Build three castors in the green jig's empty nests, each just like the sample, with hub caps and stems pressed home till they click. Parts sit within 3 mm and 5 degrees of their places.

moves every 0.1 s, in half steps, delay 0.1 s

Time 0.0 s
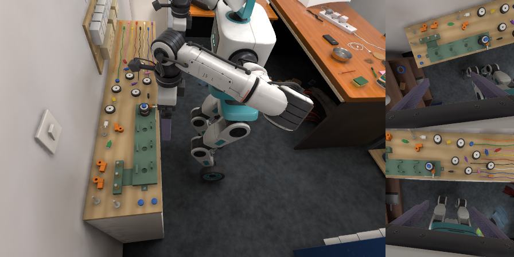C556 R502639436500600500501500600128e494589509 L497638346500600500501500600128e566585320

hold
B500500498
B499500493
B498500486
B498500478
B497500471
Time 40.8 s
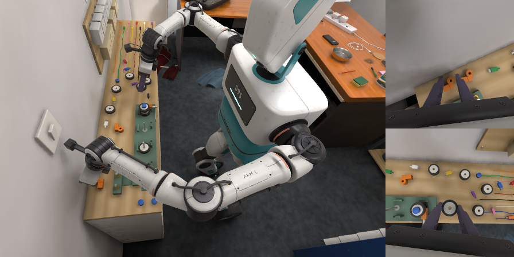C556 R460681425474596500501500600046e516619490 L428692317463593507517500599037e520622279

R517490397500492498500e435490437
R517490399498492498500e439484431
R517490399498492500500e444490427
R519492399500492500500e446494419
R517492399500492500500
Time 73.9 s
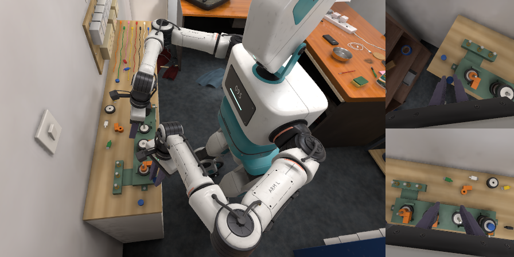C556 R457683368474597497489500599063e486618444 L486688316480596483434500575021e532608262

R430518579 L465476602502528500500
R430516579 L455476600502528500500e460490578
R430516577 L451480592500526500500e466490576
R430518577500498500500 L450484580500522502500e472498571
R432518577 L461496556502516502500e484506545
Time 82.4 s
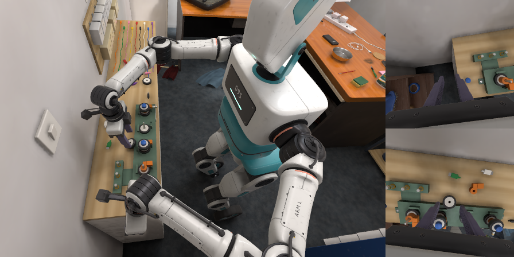C556 R456688358511599507493494600062e485622419 L470681279474597497490500599035e552613243

R498528500494504494500
R498534500
R498534500
R500532500
R500528500
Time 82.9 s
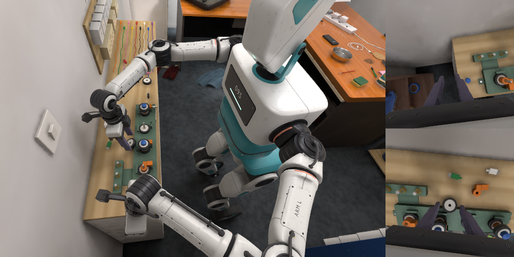C556 R455695358514599504495497600062e485626419 L470681279474597497490500599035e552613243

R500516500
hold
R500500500
R500500500500500500460
R500500500500500500460
R500500500500500500460
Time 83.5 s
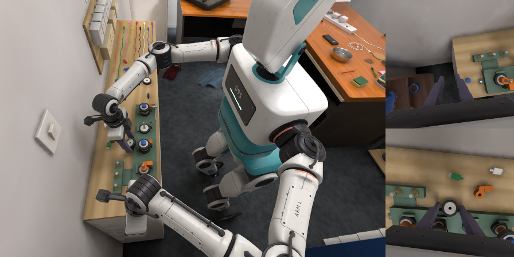C556 R455699358514599504495497600062e485628419 L470681279474597497490500599035e552613243

R500500500500500500460
R500500500500500500490
R500500500500500500490
R500500500500500500490
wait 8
R500476500
R500450498
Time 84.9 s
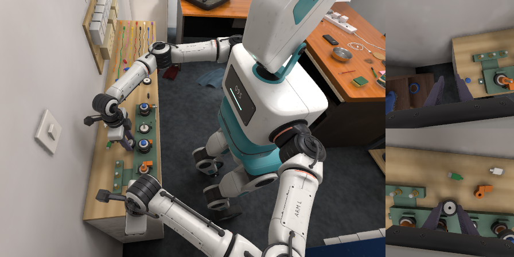C556 R455698358514599504495497600046e485628419 L470681279474597497490500599035e552613243

R508430490
R517426479500500502500
R520444467497498512500
R522468461497496522500
R527484449497496530500
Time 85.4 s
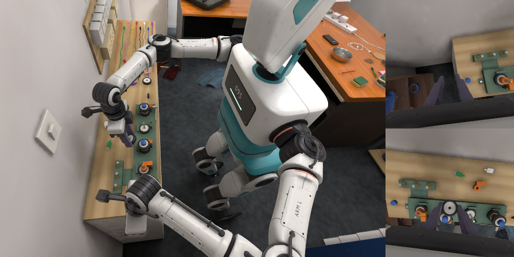C556 R459682352507600503494497600046e485620419 L470681279474597497490500599035e552613243

R535492438494496534500
R539496430494496536500
R541496430494496534500
R539496434494496532500
R535496440495496528500
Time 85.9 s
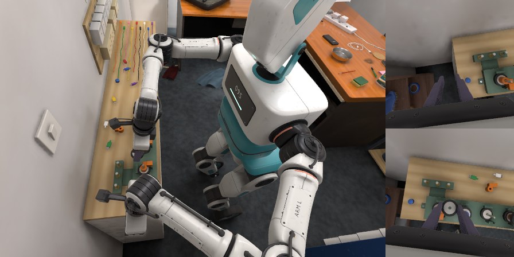C556 R469680335476597498491499600046e486616413 L470681279474597497490500599035e552613243

R524504457497498520500
R515512477498498510500
R506510490498498504500
hold
hold
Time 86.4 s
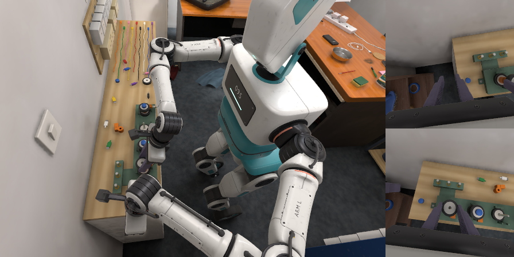C556 R473681327463593495489501599046e488615404 L470681279474597497490500599035e552613243

hold
R500504500
R500508502
R502514502
R502518500
R500524500
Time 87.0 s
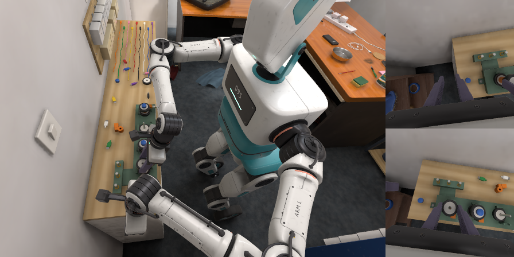C556 R474684327463593495489501599046e488615404 L470681279474597497490500599035e552613243

R498528500
R500520500
R500510500502500500517
R500504500
R500502500500500500500
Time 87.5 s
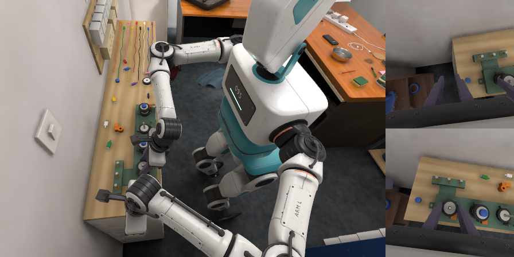C556 R473689327463593496489500599047e488618404 L470681279474597497490500599035e552613243

hold
R500500500
hold
hold
R498474500
R494452502500502500500
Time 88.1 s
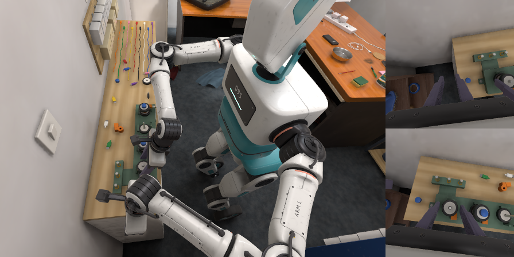C556 R473688327463593496489500599063e488618404 L470681279474597497490500599035e552613243

R484448505494508494500
R474460509489516485464
R476480509477532473500
R486496503468546460500
R486506501464550454500
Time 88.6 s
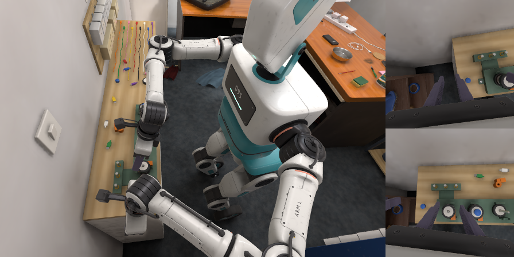C556 R469678329476597490508513599051e487615409 L470681279474597497490500599035e552613243

R482510499464550454500
R476512501464552456500
R470514503462552456500
R468514502462552454500
R466514502462552454500
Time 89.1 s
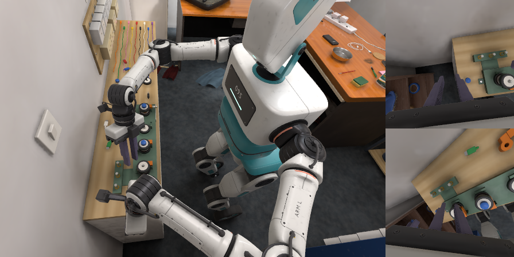C556 R463681329506591460562528573027e485628424 L470681279474597497490500599035e553613243

R464512502464552456500
R462510502464552456500
R462510502462552456500
R462510504464548458500
R470514505474536469500
